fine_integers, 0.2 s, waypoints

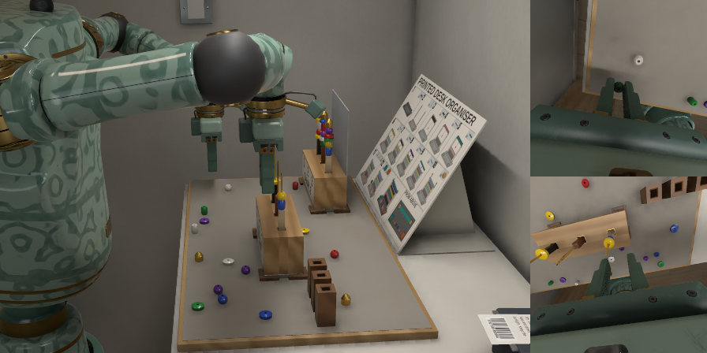R 435 -50 988, 1 0 -100, 1 -100 0, 27. L 342 394 873, 1 1 -100, 1 -100 -1, 15. Camera 348 -1192 1412, 7 94 -34, 100 -8 -1
43539,-4977,98788,31405,144,102,2723,34197,39384,87273,-31350,-93,-80,1489

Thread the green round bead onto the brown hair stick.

40703,-7640,96144,31403,144,94,3623,35626,34995,89824,-31347,-71,-56,0
